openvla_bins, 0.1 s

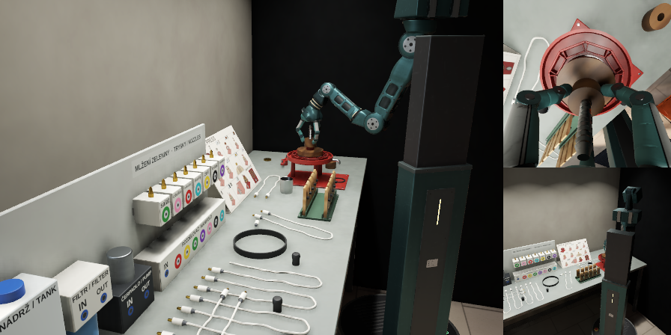R 278 -131 1955, 0 96 29, 98 6 -21, 51, tips 0 -35 152, 28 16 152, -29 17 152. Base. Camera 637, -1 -96 -29

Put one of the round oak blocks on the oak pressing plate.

128 128 128 128 128 128 93 128 126 128 129 128 128 127 129 128 128 128 128
